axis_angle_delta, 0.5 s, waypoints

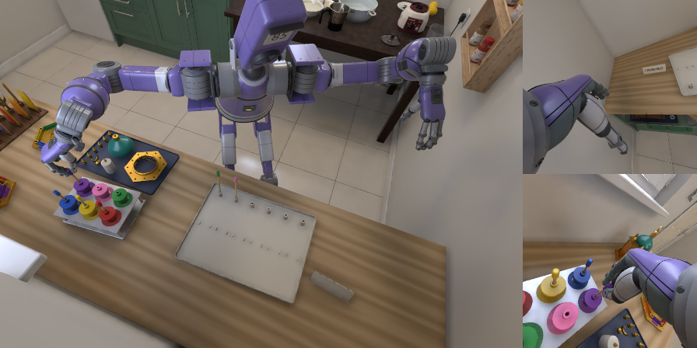R 316 -618 188, 1 0 -100, 17 -99 0, 4, tips 15 37 124, 24 57 126, 6 55 126, -10 41 62. L 413 440 354, 0 0 -100, -100 0 0, 96, tips 15 12 123, 21 -106 124, 4 -106 125, -13 -107 122. Base. Camera 904 -128 944, -55 13 -83, 15 99 5

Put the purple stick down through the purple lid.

right position: 0.0 0.0 -1.5; rotation: 0.02 0.92 0.40 0.4; gripper: 0.1; thumb: 0.0 0.1 0.0; index: 0.0 -0.1 0.0; middle: 0.0 -0.1 0.0; ring: 0.0 -0.1 0.1
left position: 0.0 0.0 0.0; rotation: 0.58 0.79 0.20 0.1
base: 0.0 0.0 0.0
